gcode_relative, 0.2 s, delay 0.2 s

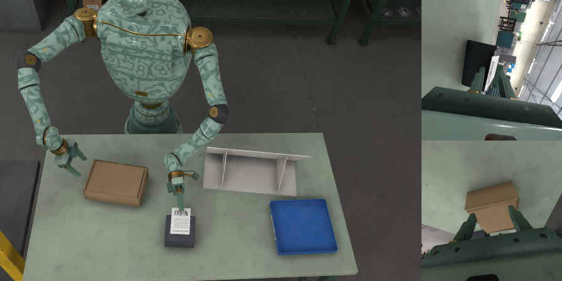R 554 -152 133, -1 47 -89, -100 -3 0, 70. L 633 292 81, 90 35 -25, 26 4 97, 30. Base. Camera 1418 434 1699, -58 -4 -81, -17 98 7

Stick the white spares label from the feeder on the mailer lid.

T2 G91 G1 X0.4 Y-0.1 Z-0.5 A0.0 B0.0 C0.0 S5.2
